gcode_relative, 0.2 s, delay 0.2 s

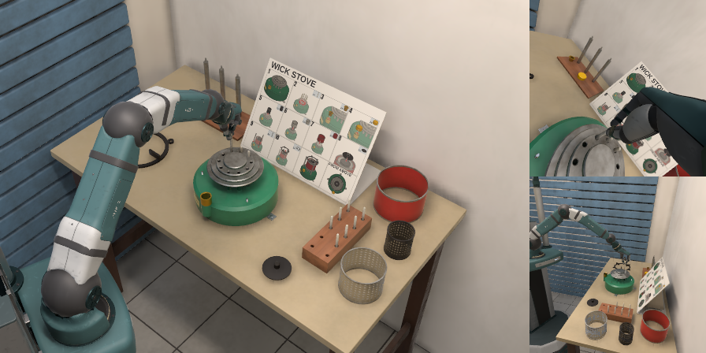R 631 400 206, 5 3 -100, 83 56 6, 0, tips 16 38 125, 17 56 126, 6 43 68. Base. Camera -6 -870 1427, 36 61 -70, 86 -51 0

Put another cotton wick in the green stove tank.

G91 G1 X-0.2 Y-0.3 Z-14.3
M100 (thumb) -0.3 -1.0 0.2
M100 (index) -0.2 1.0 1.0
